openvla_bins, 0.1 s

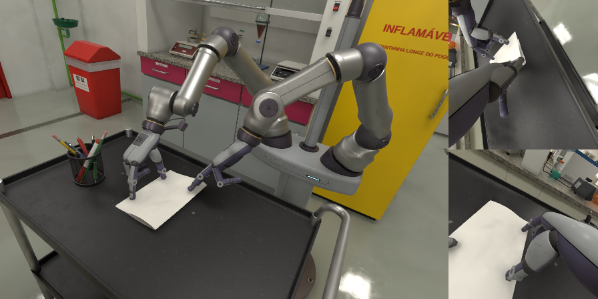R -223 99 717, 4 90 43, -59 37 -72, 62, tips 19 -5 137, 28 111 138, 5 36 99, -11 31 88. L 24 118 678, 13 98 13, 96 -9 -27, 34, tips 61 -114 82, 34 -160 104, 5 -170 110, -10 -25 88. Camera 1340, 11 -85 -51

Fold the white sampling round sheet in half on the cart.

128 128 128 128 128 128 149 128 128 128 128 128 128 128 128 128 128 128 128 131 134 131 128 128 128 82 128 128 128 128 128 128 128 128 128 128 128 128
